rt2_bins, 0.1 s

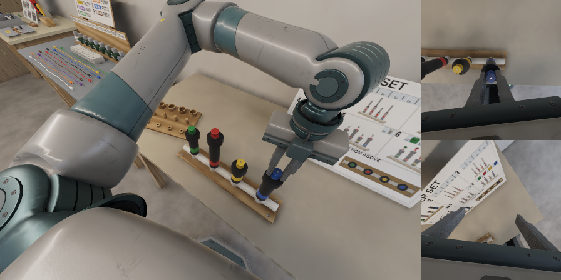R 603 -348 418, 0 0 -100, -83 -55 0, 128. L 373 -24 206, 0 0 -100, 0 -100 0, 24. Base. Camera 122 35 568, 56 31 -77, 48 -88 0

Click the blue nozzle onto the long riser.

0 128 128 128 128 128 128 0 128 128 128 128 128 128 255 128 128 128
